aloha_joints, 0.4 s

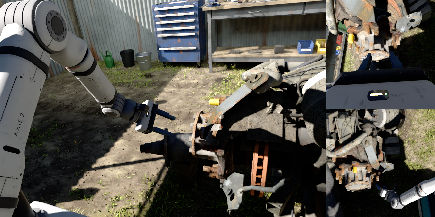R joints -100 43 103 -86 50 5, 125 626 730, 70 43 -57, 1 -80 -60, 52. Torso joints 310. Camera 412 -46 1187, -37 81 -46, 93 36 -11
[-1.740, 0.754, 1.805, -1.497, 0.866, 0.082, 0.48, 0.310]

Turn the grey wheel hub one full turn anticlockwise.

[-1.781, 0.736, 1.814, -1.452, 0.887, 0.068, 0.96, 0.310]
